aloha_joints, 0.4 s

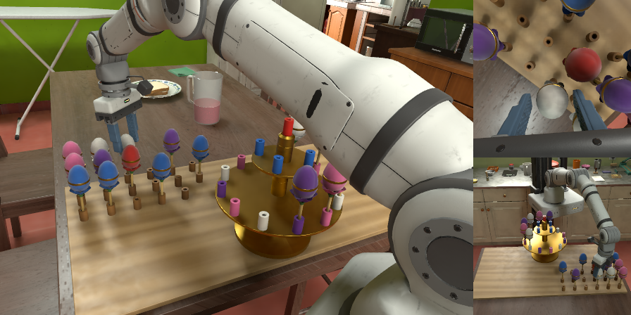R joints 8 67 50 -3 68 153, 760 -114 130, -10 -4 -99, -34 94 0, 52. Torso joints 542. Base. Camera 77 297 535, 55 -68 -49, -75 -66 7
[0.146, 1.163, 0.878, -0.055, 1.194, 2.666, 0.48, 0.542, 0.000, 0.000, 0.000]

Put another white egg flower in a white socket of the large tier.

[0.146, 1.183, 0.878, -0.055, 1.172, 2.667, 0.48, 0.542, 0.000, 0.000, 0.000]
